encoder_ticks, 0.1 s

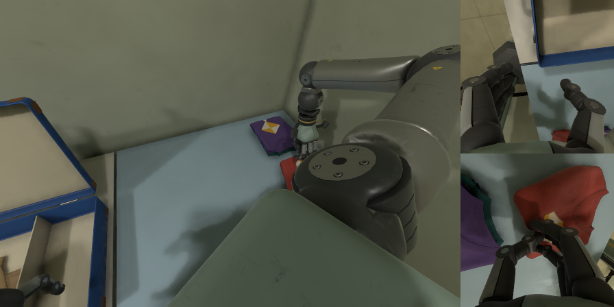R joints 55 102 -78 96 -79 9 -70, 228 -628 840, -21 9 -97, -87 43 22, 0, tips 0 1 140, 23 -2 142, 0 16 149, -23 -4 142. L joints 120 45 -118 138 -65 9 -38, 369 166 941, 0 -9 -100, 78 -62 5, 79, tips 0 50 145, 23 -47 146, 0 -47 146, -23 -47 147. Torso joints 706. Base. Head -49 49. Camera 105 -61 1430, 43 -49 -75, -75 -66 0
2677,3213,1156,3139,1147,2148,1251,0,0,1,140,23,-2,142,0,16,149,-23,-4,142,3409,2556,700,3621,1312,2148,1617,79,0,50,145,23,-47,146,0,-47,146,-23,-47,147,706,0,0,2048,1495,2603

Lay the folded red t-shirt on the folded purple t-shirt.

2626,3229,1210,3149,1168,2158,1255,0,0,13,132,23,-3,141,0,-6,140,-23,-4,141,3407,2556,699,3620,1312,2146,1617,79,0,50,145,23,-47,146,0,-48,146,-23,-47,147,707,0,0,2048,1496,2603
